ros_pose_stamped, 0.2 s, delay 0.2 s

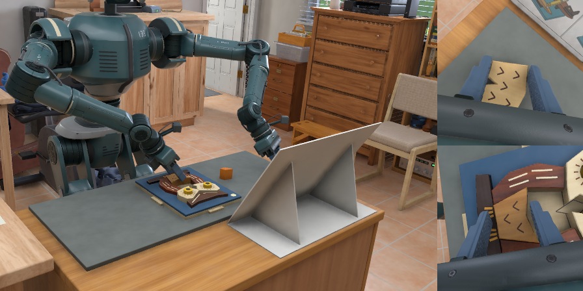R 412 3 55, 0 62 -79, 100 0 0, 50. L 555 331 51, 56 32 -77, 49 -87 -1, 47. Base. Camera 1456 -781 633, -69 63 -35, 65 76 7
right_pose: {position: {x: 0.4122, y: 0.0032, z: 0.0547}, orientation: {x: -0.670, y: -0.667, z: -0.231, w: 0.230}}
right_gripper: {position: 0.0498}
left_pose: {position: {x: 0.5545, y: 0.3306, z: 0.0510}, orientation: {x: -0.910, y: -0.236, z: -0.329, w: 0.090}}
left_gripper: {position: 0.0469}
base: {forward: 0.0000, left: 0.0000, turn_left: 0.000}

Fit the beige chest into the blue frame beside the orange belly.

right_pose: {position: {x: 0.4125, y: -0.0306, z: 0.1113}, orientation: {x: -0.726, y: -0.605, z: -0.251, w: 0.209}}
right_gripper: {position: 0.0698}
left_pose: {position: {x: 0.5441, y: 0.2934, z: 0.0856}, orientation: {x: -0.929, y: -0.142, z: -0.336, w: 0.056}}
left_gripper: {position: 0.0369}
